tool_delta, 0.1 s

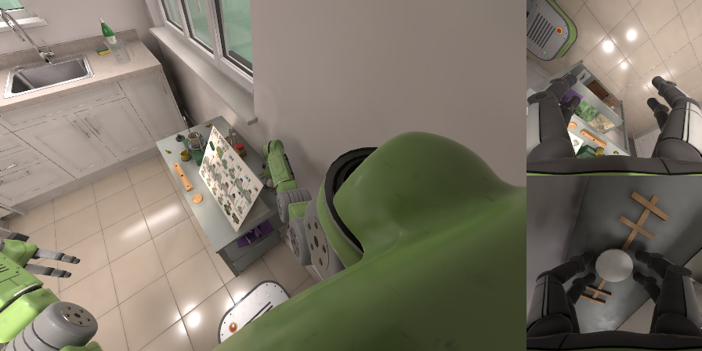R 47 832 565, 0 100 0, -42 0 -91, 60, tips 18 -38 146, 18 38 146, -18 37 146, -18 -38 146. L -616 590 112, 0 100 0, -99 0 10, 107, tips 18 62 147, 18 -61 147, -18 -62 147, -18 62 146. Base. Camera 848, 0 81 59, 100 0 0

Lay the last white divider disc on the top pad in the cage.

R501500501500500500488t500508500i500492500m500492500r500508500 L500500500500500500501t500501500i500500500m500500500r500500500 B500500500
